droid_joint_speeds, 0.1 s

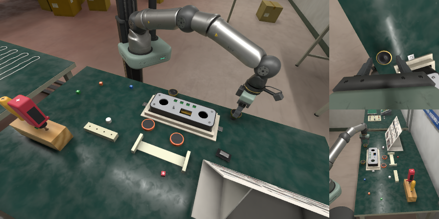R joints -11 66 5 38 -5 76 -7, 745 154 53, 1 0 -100, 36 -93 0, 68. Torso joints 440. Base. Camera 933 -393 550, -53 38 -76, 52 85 6

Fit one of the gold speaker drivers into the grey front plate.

[0.00, 0.02, 0.00, 0.11, 0.00, -0.12, 0.01, 0.38, 0.000, 0.000, 0.000, 0.00]
